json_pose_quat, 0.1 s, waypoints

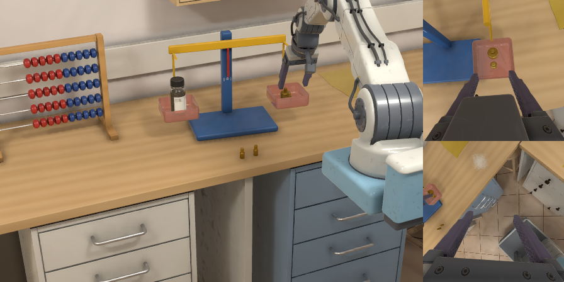R 583 -240 363, 36 -7 -93, -77 -59 -26, 80. L 941 17 147, 45 -7 -89, -15 -99 1, 60. Camera -648 896 916, 82 -33 -46, -38 -93 -2
{"right": {"position": [0.583, -0.240, 0.363], "rotation": [0.055, -0.872, 0.451, -0.180], "gripper": 0.080}, "left": {"position": [0.941, 0.017, 0.147], "rotation": [0.020, 0.969, -0.071, 0.234], "gripper": 0.060}}

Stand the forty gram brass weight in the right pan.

{"left": {"position": [0.886, 0.028, 0.181], "rotation": [0.019, 0.971, -0.072, 0.228], "gripper": 0.072}}
